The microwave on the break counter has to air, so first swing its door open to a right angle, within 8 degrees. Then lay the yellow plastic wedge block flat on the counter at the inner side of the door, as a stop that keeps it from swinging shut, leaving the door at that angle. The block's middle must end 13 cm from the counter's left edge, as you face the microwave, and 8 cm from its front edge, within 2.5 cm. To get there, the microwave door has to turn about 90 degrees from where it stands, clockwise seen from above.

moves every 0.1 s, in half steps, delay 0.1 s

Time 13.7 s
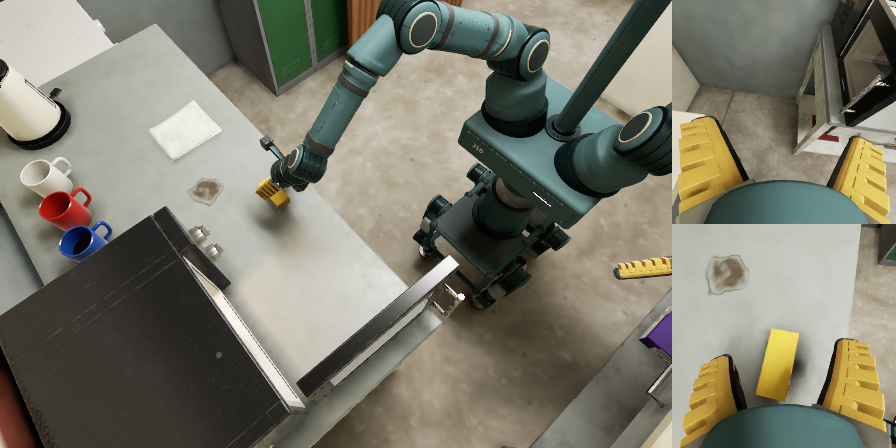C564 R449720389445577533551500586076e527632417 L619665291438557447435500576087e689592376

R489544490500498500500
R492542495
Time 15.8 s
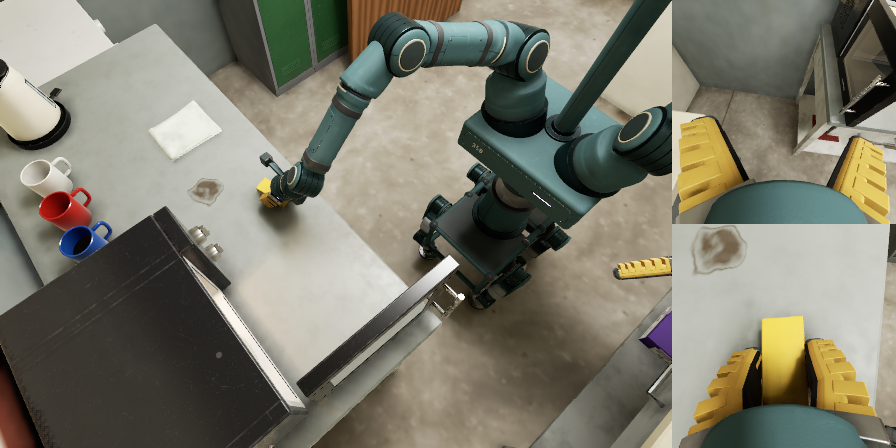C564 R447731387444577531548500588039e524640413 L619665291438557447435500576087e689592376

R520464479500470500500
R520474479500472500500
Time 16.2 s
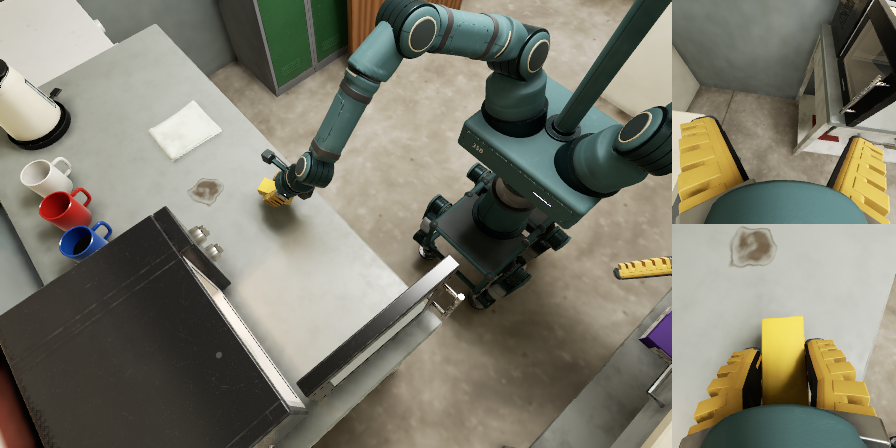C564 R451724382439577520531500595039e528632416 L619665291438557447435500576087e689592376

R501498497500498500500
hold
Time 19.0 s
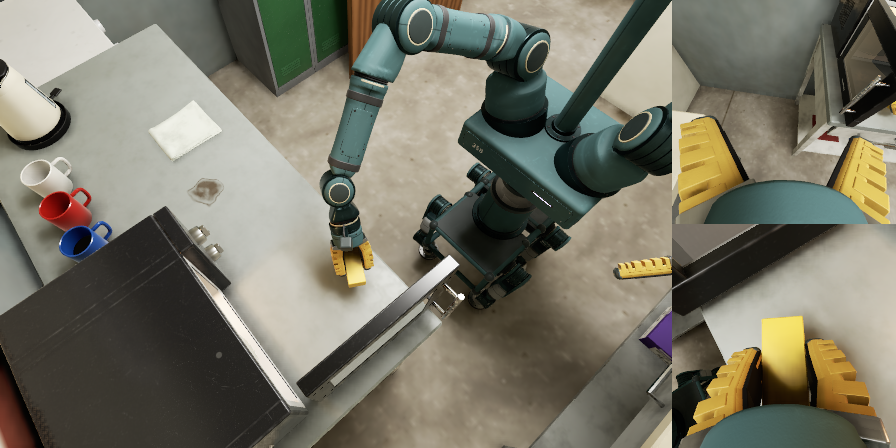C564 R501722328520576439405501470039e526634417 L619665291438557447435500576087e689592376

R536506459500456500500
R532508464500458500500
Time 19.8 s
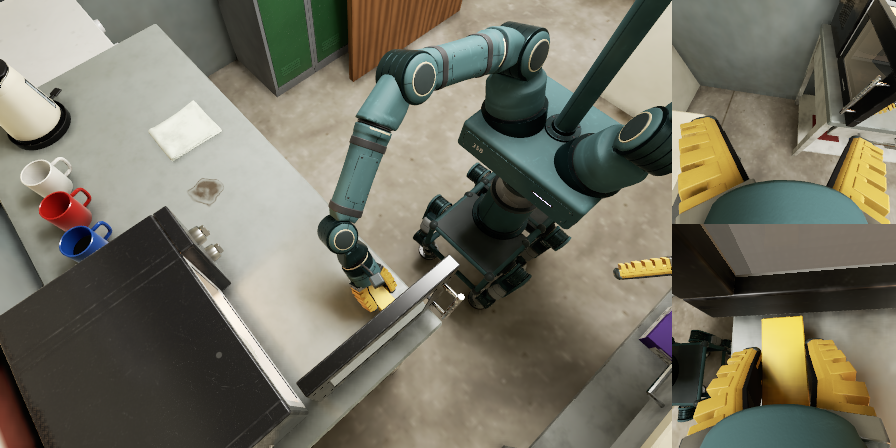C564 R515728313546577455430500429039e528649399 L619665291438557447435500576087e689592376

R504524495
R502514499
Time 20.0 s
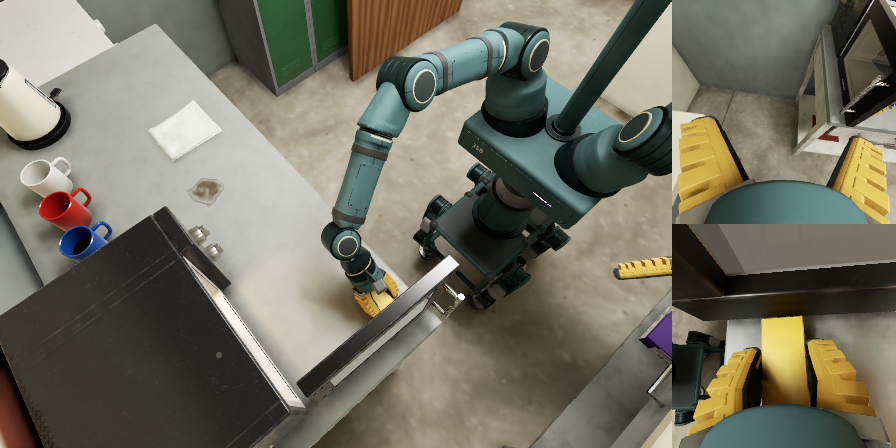C564 R516732311546577455430500429039e528652398 L619665291438557447435500576087e689592376

hold
hold
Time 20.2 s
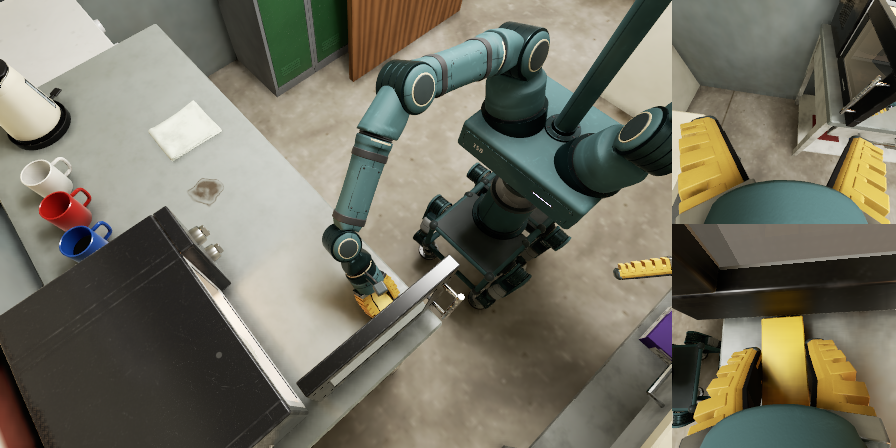C564 R517733311546577455430500429039e528653397 L619665291438557447435500576087e689592376

R500502500502500499533
hold
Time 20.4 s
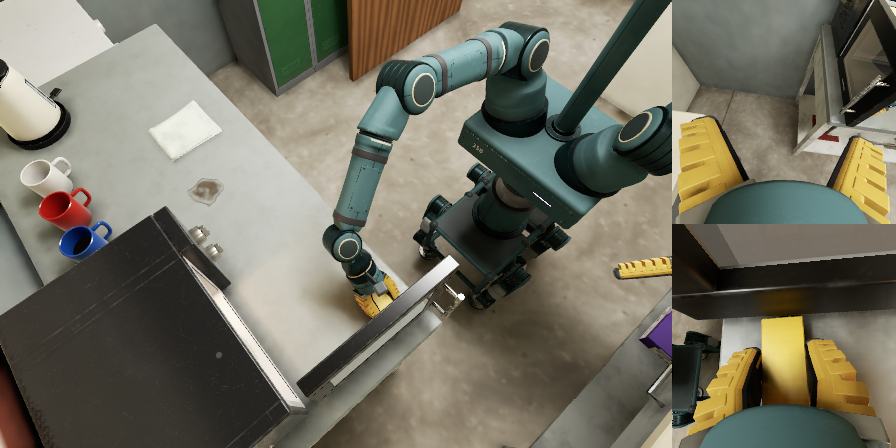C564 R517733311546577455429500429038e528653397 L619665291438557447435500576087e689592376

R500502500500500500500
hold
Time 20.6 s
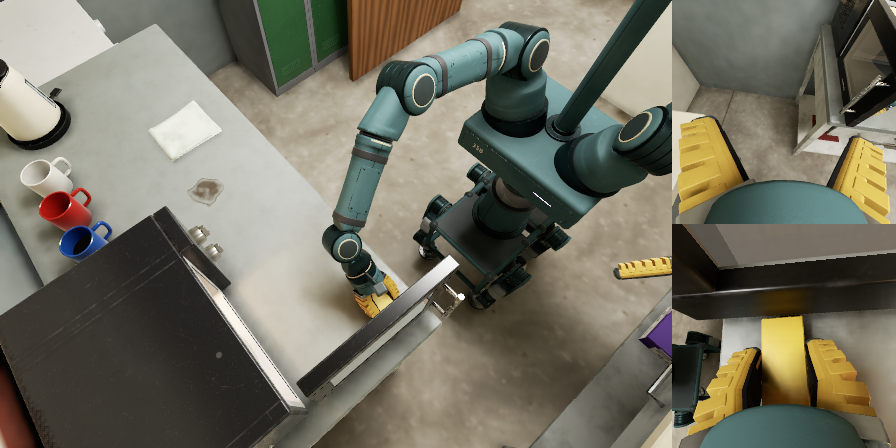C564 R517734311546577455429501429041e528653397 L619665291438557447435500576087e689592376

hold
hold
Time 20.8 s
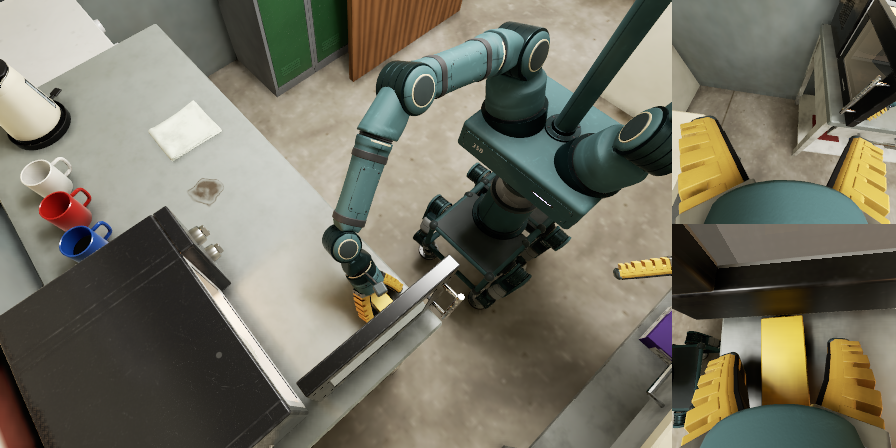C564 R517734311546577455429500429069e528653397 L619665291438557447435500576087e689592376

R498496501
R492482510
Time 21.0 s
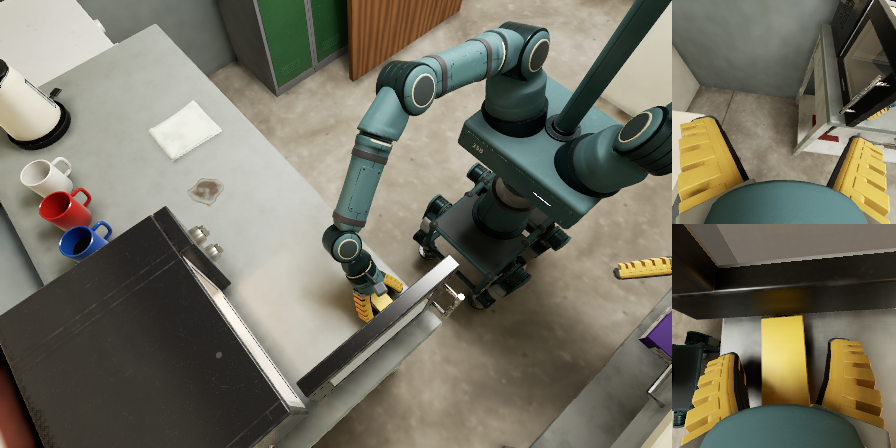C564 R517734311546577455429500429069e528653397 L619665291438557447435500576087e689592376

R485464521
R474448535500502500500
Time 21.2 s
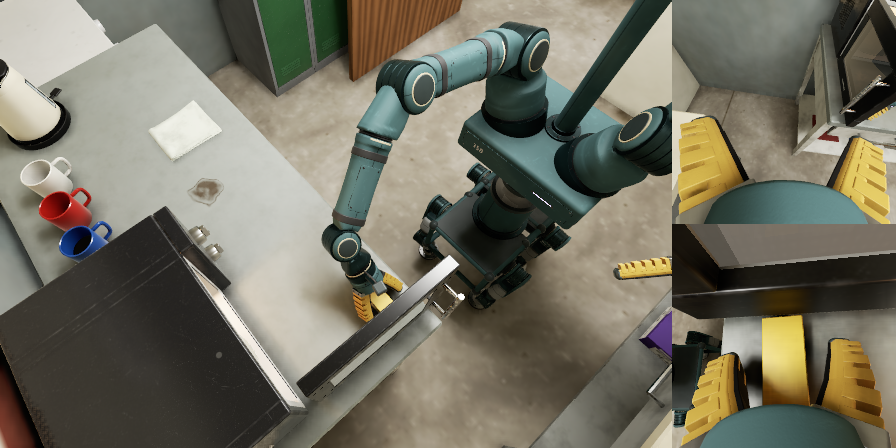C564 R516732312546577455429500429069e528652398 L619665291438557447435500576087e689592376

R470442547500504500500
R468438555500510500500
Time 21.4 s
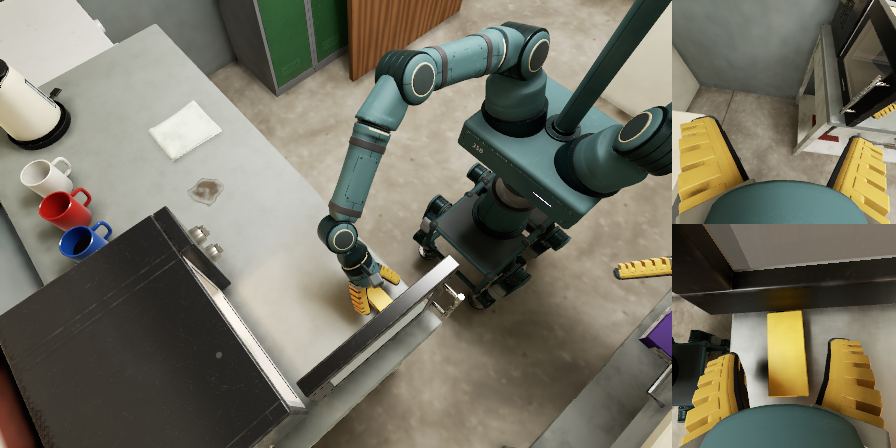C564 R514727315545577455429500429069e527648401 L619665291438557447435500576087e689592376

R468438559500518500500
R469442561500520500500
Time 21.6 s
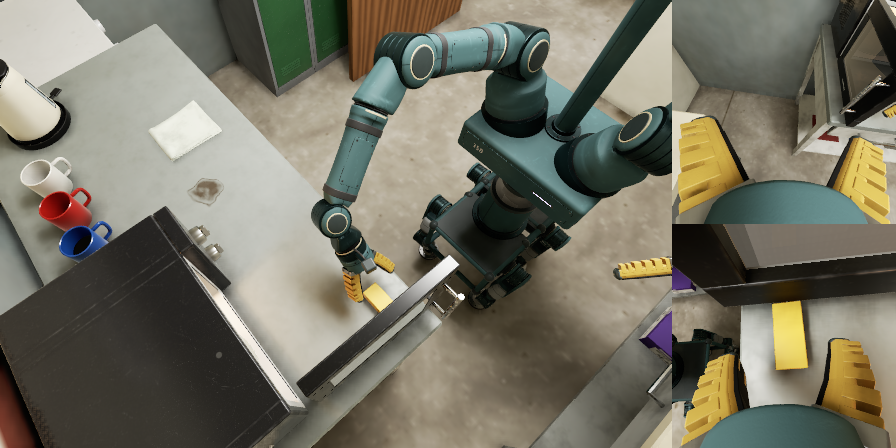C564 R509719322543577452425500433069e527638410 L619665291438557447435500576087e689592376

R472448562502520499500
R475454555502518499500
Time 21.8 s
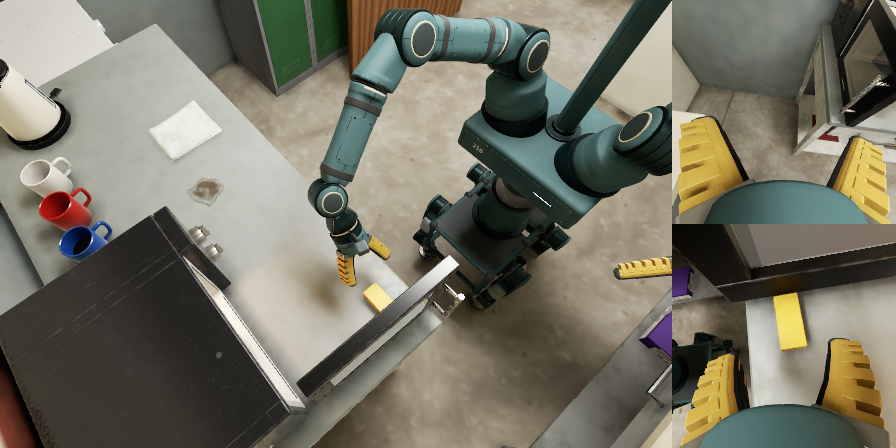C564 R506713329539577449421500439069e527631417 L619665291438557447435500576087e689592376

R480462548500516500500
R484470538500512500500
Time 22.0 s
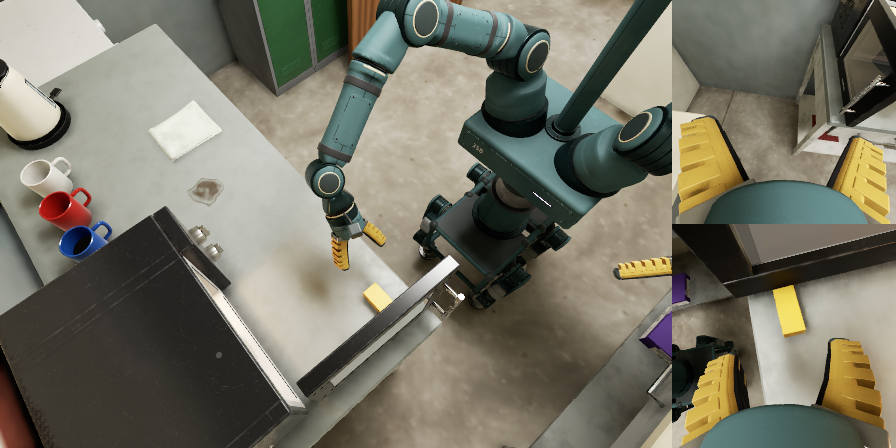C564 R504709334536577447417500444069e528629420 L619665291438557447435500576087e689592376

R486476530500510500500
R492488517
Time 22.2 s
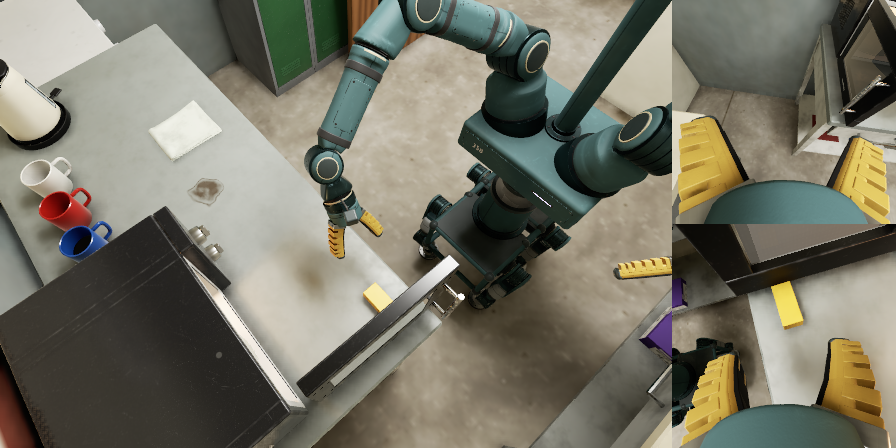C564 R502705338533577445415500448069e529625424 L619665291438557447435500576087e689592376

hold
hold
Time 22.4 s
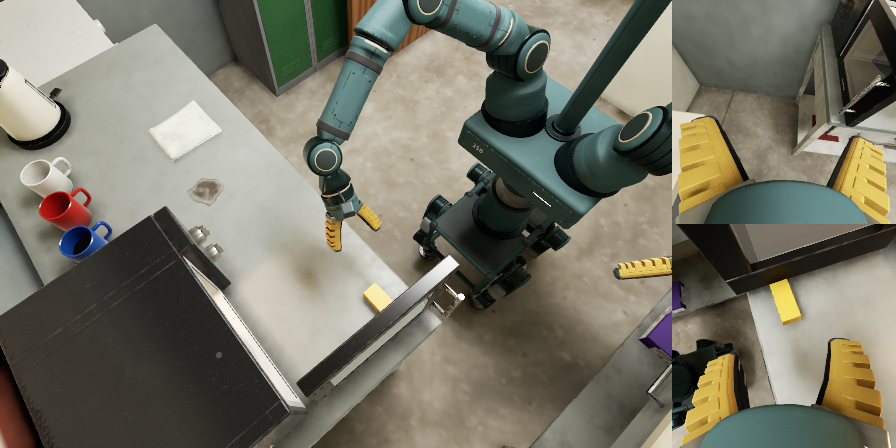C564 R501704340532577444413500450069e530624426 L619665291438557447435500576087e689592376

hold
hold
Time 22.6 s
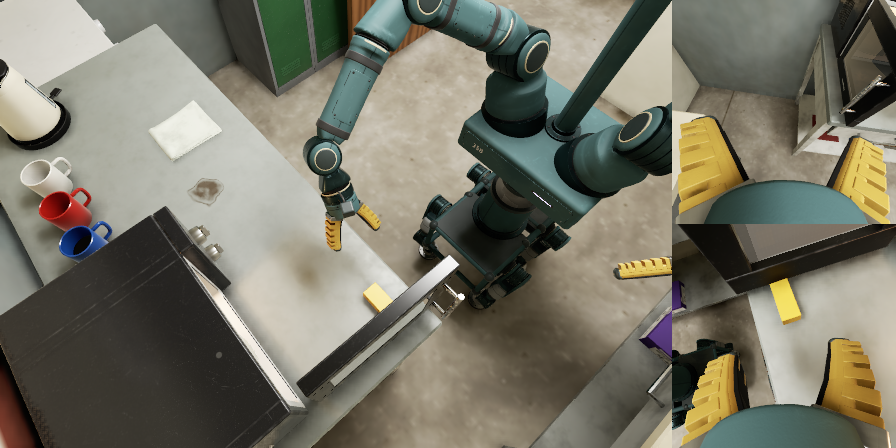C564 R501704340532577444413500450069e530624426 L619665291438557447435500576087e689592376

hold
hold
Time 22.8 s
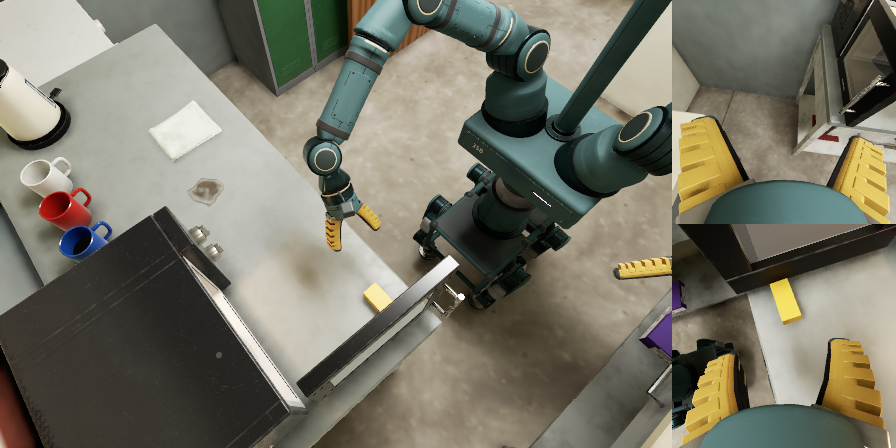C564 R501704340532577444413500450069e530624426 L619665291438557447435500576087e689592376

hold
hold
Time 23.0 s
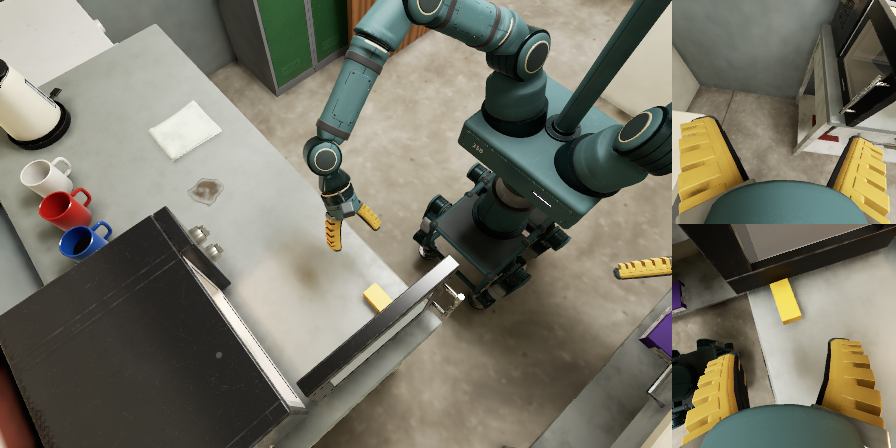C564 R501704340532577444413500450069e530624426 L619665291438557447435500576087e689592376

hold
hold
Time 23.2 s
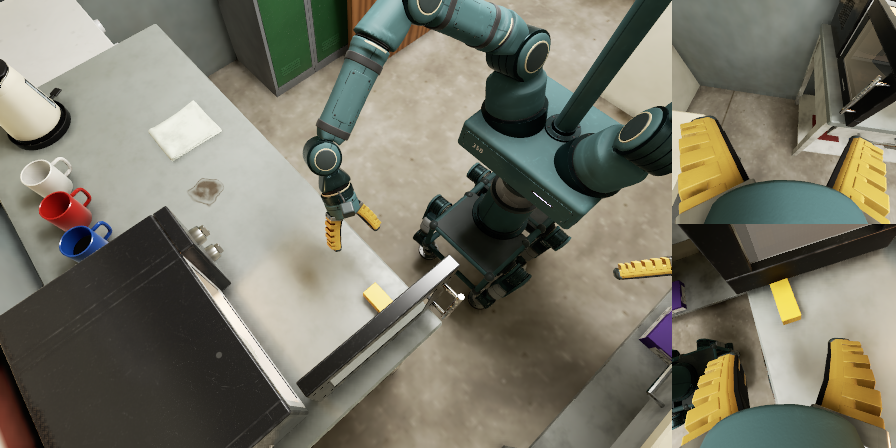C564 R501704340532577444413500450069e530624426 L619665291438557447435500576087e689592376

done
